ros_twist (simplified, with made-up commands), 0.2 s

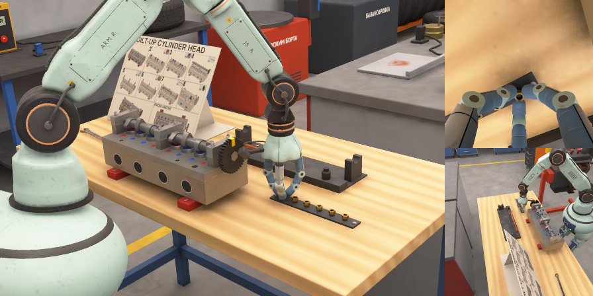R 334 -329 23, 1 0 -100, 96 29 0, 9, tips 0 -12 147, 11 6 146, -11 7 146. Base. Camera -793 -885 655, 78 50 -38, 51 -86 -6

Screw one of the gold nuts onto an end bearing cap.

twist: {linear: {x: -0.005, y: -0.001, z: 0.108}, angular: {x: 0.00, y: 0.00, z: 0.00}}
gripper: {position: 0.000}
thumb: {thumb_x: 0.000, thumb_y: 0.000, thumb_z: 0.000}
index: {index_x: 0.000, index_y: 0.000, index_z: 0.000}
middle: {middle_x: 0.000, middle_y: 0.000, middle_z: 0.000}
cmd_vel: {linear: {x: 0.000, y: 0.000}, angular: {z: 0.00}}
